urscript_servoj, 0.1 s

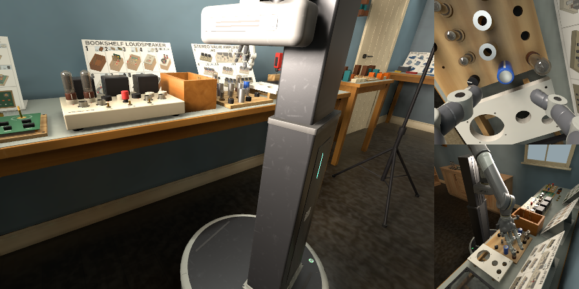R joints 74 46 28 96 -41 52 -9, 406 -475 990, 2 -1 -100, 78 -63 2, 64, tips 0 -45 176, 30 125 157, 0 42 178, -30 122 159. Torso joints 886. Base. Camera -289 625 1086, 57 -71 -41, -77 -64 4
servoj([1.2977, 0.7960, 0.4804, 1.6712, -0.7153, 0.9002, -0.1542])
rq_move(148)
set_thumb([0.000, -0.045, 0.176])
set_index([0.030, 0.125, 0.157])
set_middle([0.000, 0.042, 0.178])
set_ring([-0.030, 0.122, 0.159])
set_torso([0.886])
set_base([0.000, 0.000, 0.0000])

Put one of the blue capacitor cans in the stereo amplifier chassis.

servoj([1.3474, 0.8225, 0.5534, 1.6660, -0.8040, 0.9322, -0.4326])
rq_move(149)
set_ring([-0.030, 0.126, 0.156])
set_base([0.000, 0.000, 0.0003])
